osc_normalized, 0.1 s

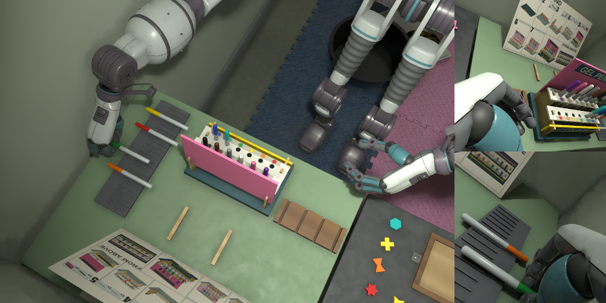R 725 -493 28, 2 -7 -100, 99 11 1, 6, tips 22 45 152, 31 71 154, 6 71 154. L 442 86 163, -13 -88 -47, -95 -3 31, 40, tips 21 -28 153, 30 -88 155, 6 -88 154. Camera 927 46 1147, -30 -22 -93, -57 82 -1

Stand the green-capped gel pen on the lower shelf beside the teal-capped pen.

[-0.008, 0.005, 0.059, -0.020, -0.009, 0.007, 1.00, 0.000, 0.000, 0.000, 0.000, 0.000, 0.000, 0.000, 0.000, 0.000, 0.000, 0.000, 0.000, 0.000, 0.000, 0.000, 0.33, 0.000, 0.000, 0.000, 0.000, 0.000, 0.000, 0.000, 0.000, 0.000]
